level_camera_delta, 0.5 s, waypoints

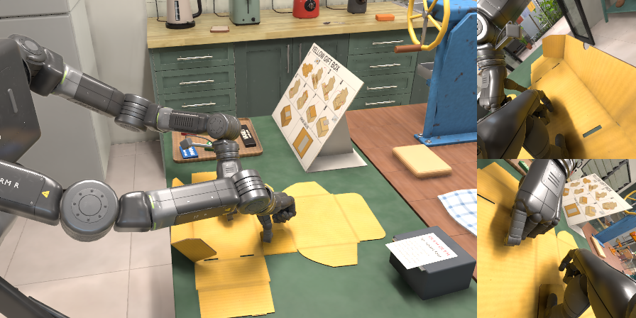R 68 678 858, 20 98 3, 36 -10 93, 29, tips 16 16 107, 16 77 108, 6 44 74, -10 40 66, -22 39 60. L -48 689 944, 1 100 -1, -16 1 99, 28, tips 16 -17 106, 16 -77 108, 6 -44 74, -10 -40 66, -21 -39 59. Base. Camera 688, -1 49 87, 100 3 0

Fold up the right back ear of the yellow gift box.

R502468484501494504499t499501499i500500500m500500500r500500500l500500500 L498512501501500501501t500500499i499497503m500500500r500500500l500500500
